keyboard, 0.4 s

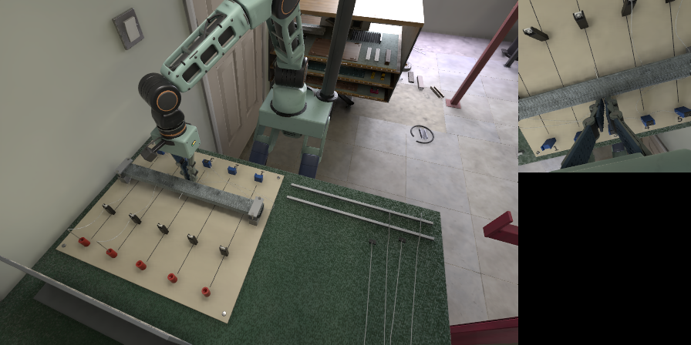R -215 585 456, -1 100 0, -94 -1 35, 5. Base. Camera 644, -2 78 62, 100 2 0

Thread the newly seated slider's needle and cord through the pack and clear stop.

> r4 w1 z6
